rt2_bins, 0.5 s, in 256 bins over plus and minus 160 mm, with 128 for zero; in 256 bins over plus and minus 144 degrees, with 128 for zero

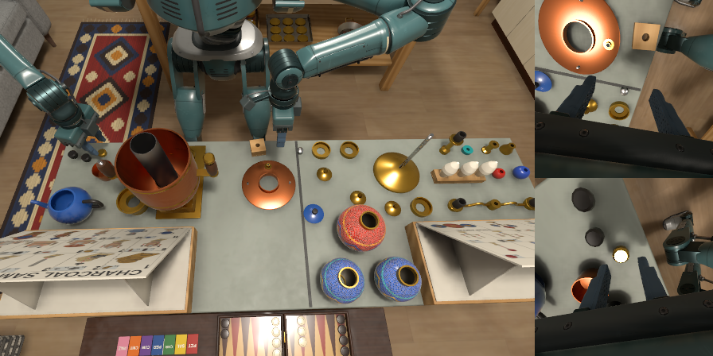R 313 -342 52, 0 1 -100, -97 23 1, 38. L 331 192 142, 1 1 -100, -100 0 -1, 73. Base. Camera 777 129 770, -43 4 -90, 3 100 2

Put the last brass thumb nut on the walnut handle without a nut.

0 129 123 124 128 128 126 167 128 128 128 128 128 128 86 128 128 128
